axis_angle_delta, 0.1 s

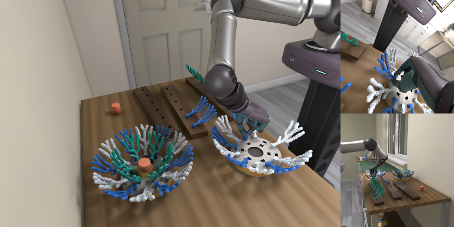R 425 108 60, -3 -5 -100, -99 14 2, 1, tips 15 34 124, 16 55 125, 7 45 63, -10 43 56, -22 42 51. Base. Camera 810 531 508, -25 -78 -57, -94 34 -6

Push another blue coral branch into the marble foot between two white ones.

position: 0.1 -0.1 -0.6; rotation: -0.02 -0.88 0.47 0.1; gripper: 0.0; thumb: 0.2 1.4 -0.4; index: 0.2 -1.4 -0.6; ring: 0.0 0.0 0.0; little: 0.0 0.0 0.0
base: 0.0 0.0 0.0
